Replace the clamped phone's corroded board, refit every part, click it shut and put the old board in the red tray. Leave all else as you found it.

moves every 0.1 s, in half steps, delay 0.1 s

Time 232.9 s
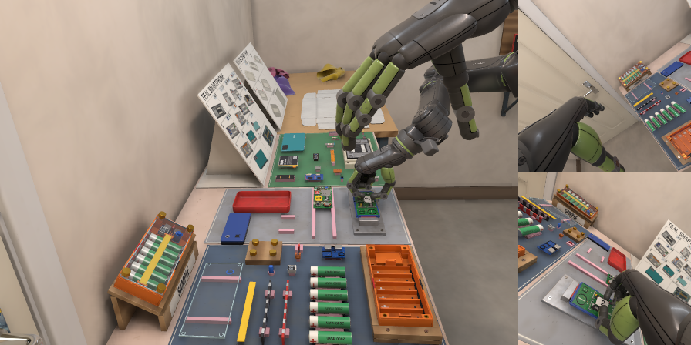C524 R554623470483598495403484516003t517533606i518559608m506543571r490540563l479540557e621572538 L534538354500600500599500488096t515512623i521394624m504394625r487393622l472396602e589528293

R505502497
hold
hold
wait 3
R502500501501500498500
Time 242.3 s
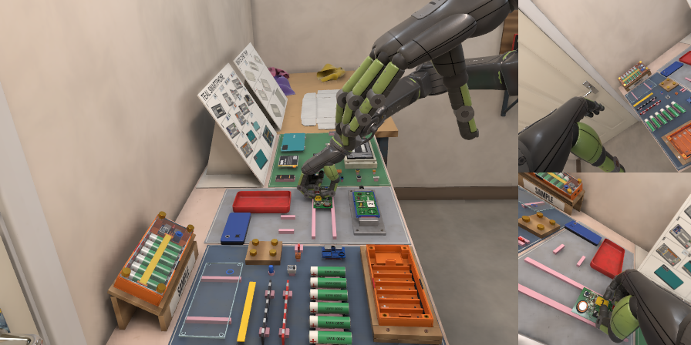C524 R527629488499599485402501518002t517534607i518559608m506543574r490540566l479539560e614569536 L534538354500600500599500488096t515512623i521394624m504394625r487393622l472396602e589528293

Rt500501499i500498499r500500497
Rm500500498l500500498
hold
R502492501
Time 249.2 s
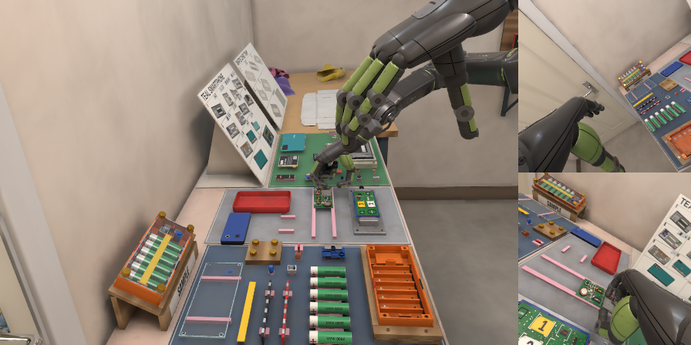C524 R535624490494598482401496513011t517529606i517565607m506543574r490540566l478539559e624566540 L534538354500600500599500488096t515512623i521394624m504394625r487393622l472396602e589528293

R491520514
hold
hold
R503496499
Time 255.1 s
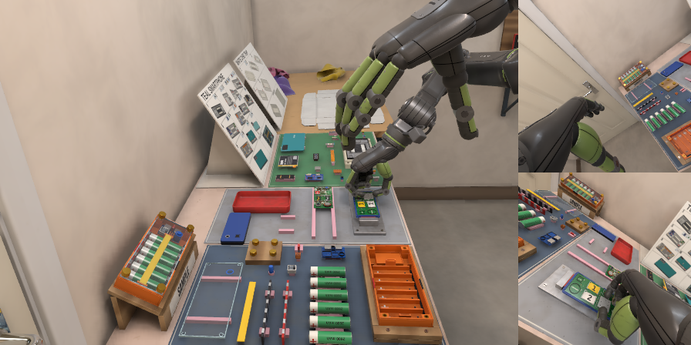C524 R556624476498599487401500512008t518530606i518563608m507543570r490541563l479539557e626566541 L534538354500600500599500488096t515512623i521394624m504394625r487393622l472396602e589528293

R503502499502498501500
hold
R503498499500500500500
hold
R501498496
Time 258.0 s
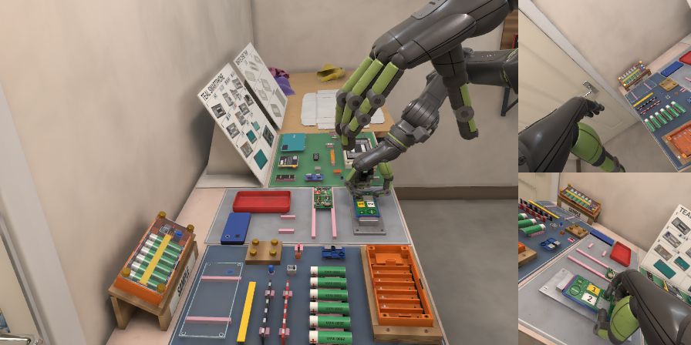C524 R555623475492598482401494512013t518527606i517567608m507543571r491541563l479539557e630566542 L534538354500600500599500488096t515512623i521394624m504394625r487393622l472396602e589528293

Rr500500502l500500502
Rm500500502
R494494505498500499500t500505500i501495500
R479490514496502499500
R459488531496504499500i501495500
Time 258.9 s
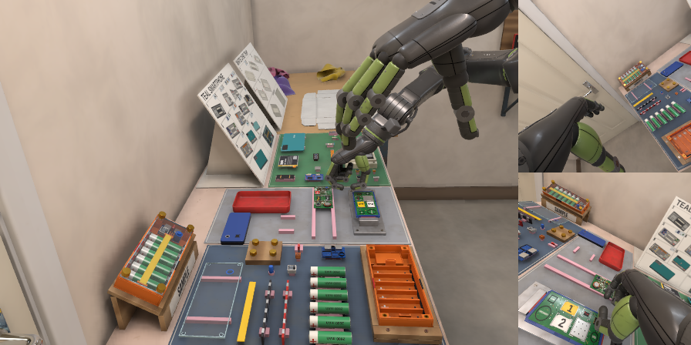C524 R540622486493597477402497517005t518532606i518561608m507543574r491541566l479539560e626565541 L534538354500600500599500488096t515512623i521394624m504394625r487393622l472396602e589528293

R442514543494506500500t500500499i500498499m500500498r500500499l500500498
R461520530496506501500i500499500m499500500r500499500l501500500e479504493
R477522518t500501500i500499500m500500499r500500499l500500499
R491516508m500500499r499500498l500500499
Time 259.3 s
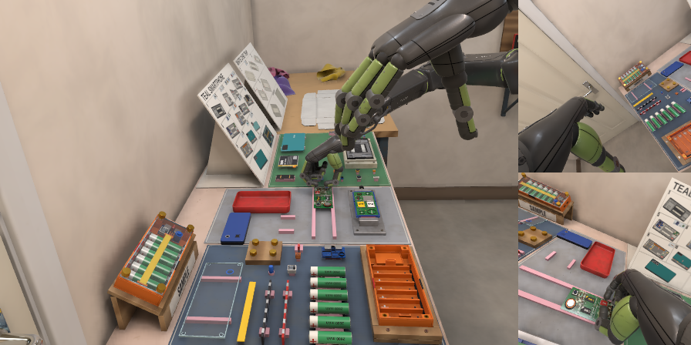C524 R528626494493596472402499522004t517533605i518560607m506543573r491540565l479539559e621566540 L534538354500600500599500488096t515512623i521394624m504394625r487393622l472396602e589528293

R499508502500500500500t500500501i500501500m500500501r499500501l500500501
Rt500501501
Rr500500502
hold
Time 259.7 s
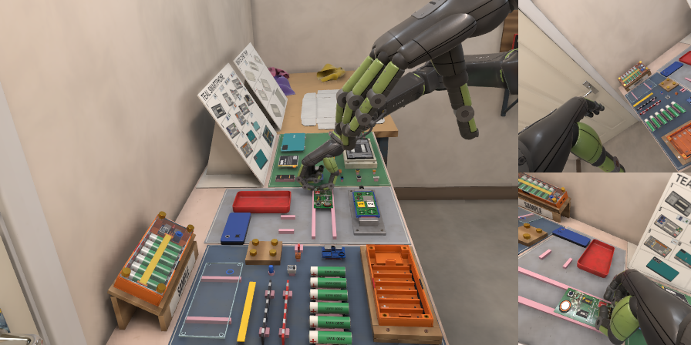C524 R527627495493596472402500522004t517533606i518560608m506543574r490540566l479539559e621567539 L534538354500600500599500488096t515512623i521394624m504394625r487393622l472396602e589528293

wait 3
R503504499
R503510499
hold
R501500498
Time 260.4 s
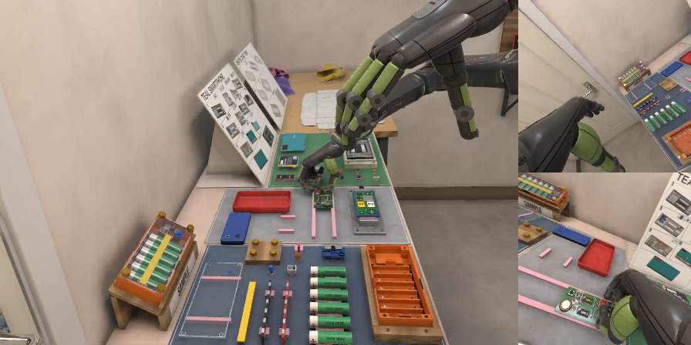C524 R528629495493596472402500522003t518534606i518560608m506543574r490540566l479539560e621567539 L534538354500600500599500488096t515512623i521394624m504394625r487393622l472396602e589528293

hold
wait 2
Rt500504500i500495500
hold
hold
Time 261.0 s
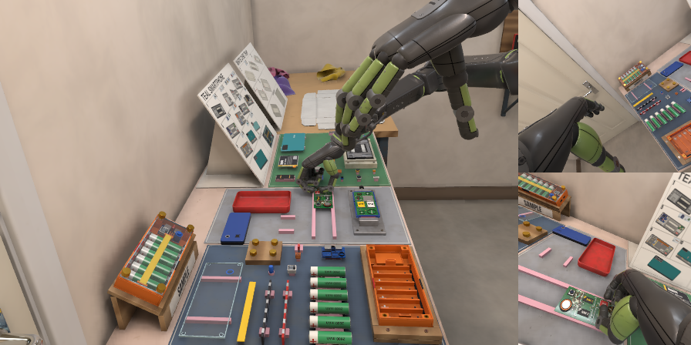C524 R527629494493596472402500522000t518536606i518558608m506543574r490540566l479539560e621568539 L534538354500600500599500488096t515512623i521394624m504394625r487393622l472396602e589528293

Rt500498500i500499500
Rt500499499i500498499m500500499r500500499l500500499
Rm500500498r500500498l500500498
Rt500501499m500500498r500500497
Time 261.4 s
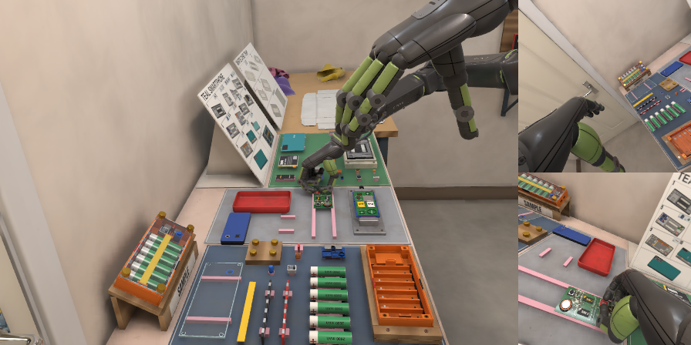C524 R527629494493596472402500522000t517535606i518557608m506543574r490540566l479539560e621568539 L534538354500600500599500488096t515512623i521394624m504394625r487393622l472396602e589528293

Ri500498499m500501498l501500498
hold
Rm500500499
Rm500500499
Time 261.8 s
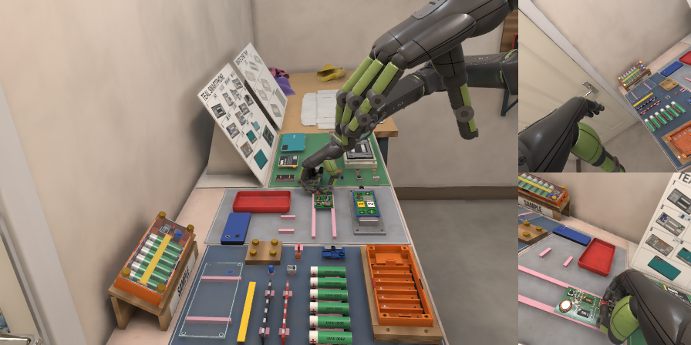C524 R527629494493596472402500522000t517535606i519556608m506544570r490540563l479539557e621568539 L534538354500600500599500488096t515512623i521394624m504394625r487393622l472396602e589528293

hold
Rr500501499
R502498501501500504500t500502499m500500499l500501499
R504498501502500513500r500501498
R504496499502500520500i500498499m500500498l500501498
R504496499502500521500
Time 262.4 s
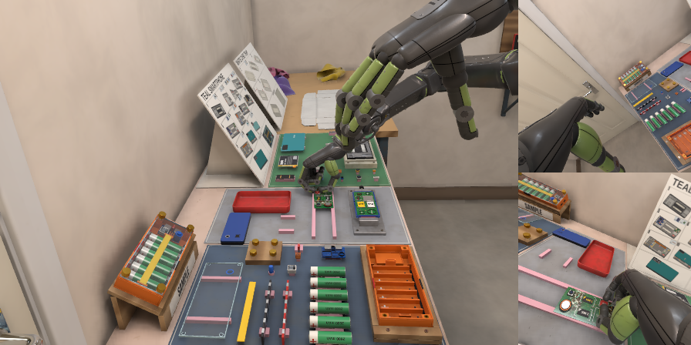C524 R527629495485595473403491522000t517535606i519556608m506544569r490541561l479540556e623568540 L534538354500600500599500488096t515512623i521394624m504394625r487393622l472396602e589528293

R503496499501500517500r500500499
hold
R502496501
R502492501
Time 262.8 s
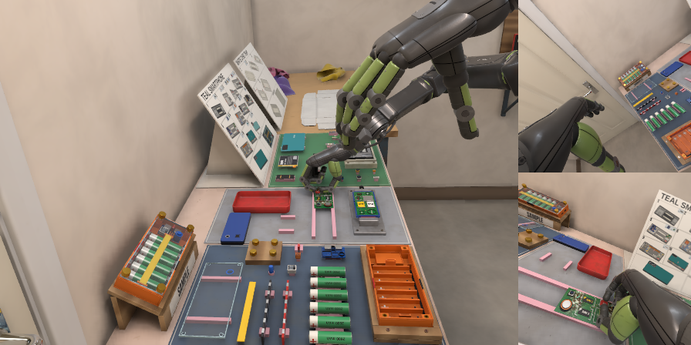C524 R527629494478594474404484522000t517535606i519556608m506544568r490541561l479540555e625569540 L534538354500600500599500488096t515512623i521394624m504394625r487393622l472396602e589528293

R503490499
R503492499
R502494501
hold
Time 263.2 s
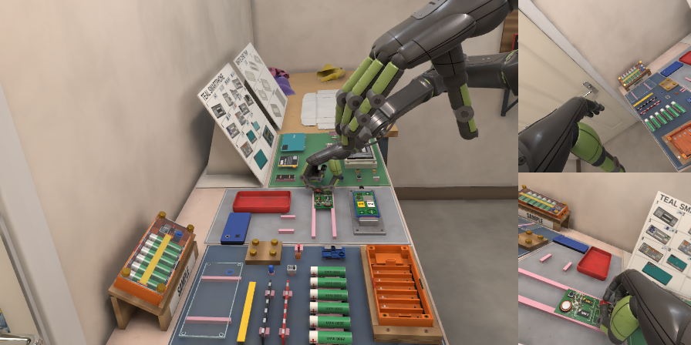C524 R527627495478594474404484522000t517535606i519556608m506544568r490541561l479540555e626568540 L534538354500600500599500488096t515512623i521394624m504394625r487393622l472396602e589528293

hold
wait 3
R514480488499500496500
R531464474497500491500
R556470455493502481500
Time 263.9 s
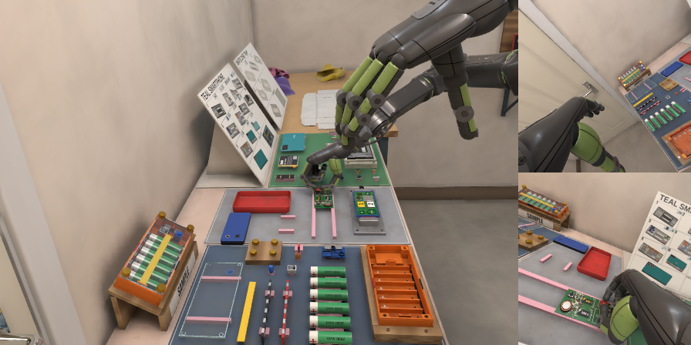C524 R528626494480594473404485522000t517535606i519556608m506544568r490541561l479540555e626568541 L534538354501600500599499488096t515512623i521394624m504394625r487393622l472396602e589528293

R574484440490502474500
R576494438488502473500
R568498446489502475500
R548506463493500483500
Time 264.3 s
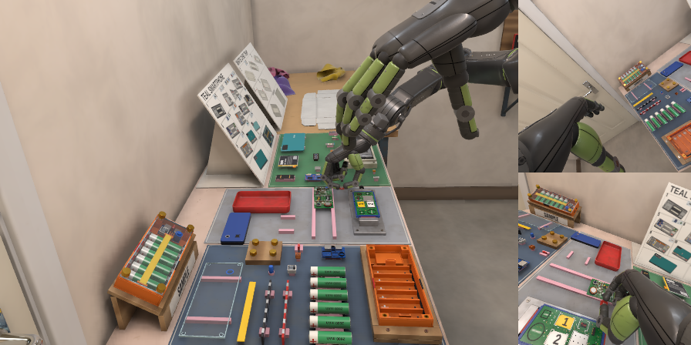C524 R545622480497594466403505524000t517535606i519556608m506544568r490541561l479540555e628565541 L534538354500600500599500488096t515512623i521394624m504394625r487393622l472396602e589528293

R528512477497500491500
hold
R505502497
hold
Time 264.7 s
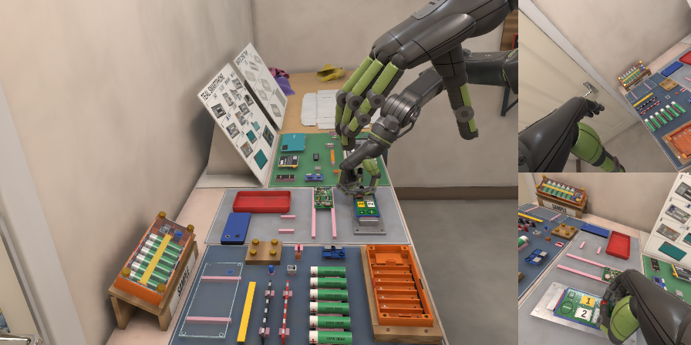C524 R550624476503593464404512524000t517535606i519556608m506544568r490541561l479540555e628566541 L534538354501600500599499488096t515512623i521394624m504394625r487393622l472396602e589528293

hold
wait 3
R500498500500498500500
R500500500500496500500
R501502498
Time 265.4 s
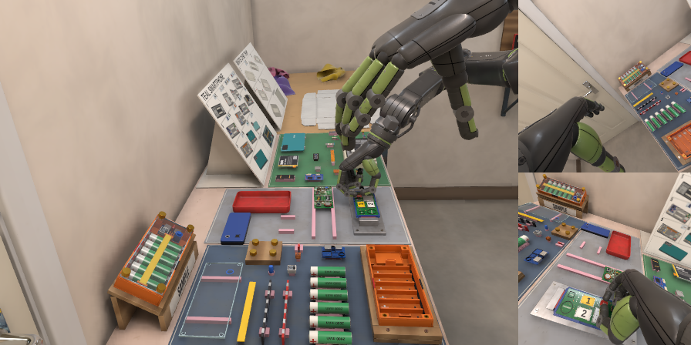C524 R550624476503593464403512522000t517535606i519556608m506544568r490541561l479540555e628566541 L534538354500600500599500488096t515512623i521394624m504394625r487393622l472396602e589528293

R503504499
hold
hold
R500498500
